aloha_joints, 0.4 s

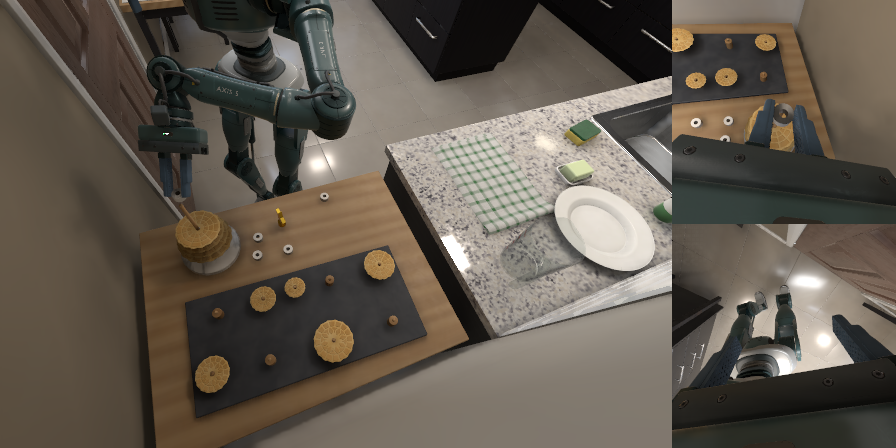R joints -15 134 55 138 -39 78 -110, 234 -169 364, 0 0 -100, 0 -100 0, 110. L joints 74 44 -75 116 30 -101 -92, 540 229 249, 68 35 -65, 45 -89 -1, 23. Torso joints 491. Base. Camera 709 637 758, -45 -17 -88, -47 88 7
[1.284, 0.763, -1.309, 2.025, 0.532, -1.760, -1.613, 0.21, -0.262, 2.332, 0.958, 2.413, -0.680, 1.354, -1.922, 1.00, 0.491, 0.000, 0.000, 0.000]

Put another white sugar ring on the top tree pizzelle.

[1.259, 0.767, -1.324, 1.977, 0.503, -1.699, -1.622, 0.19, -0.262, 2.333, 0.958, 2.412, -0.680, 1.353, -1.922, 1.00, 0.491, 0.000, 0.000, 0.000]
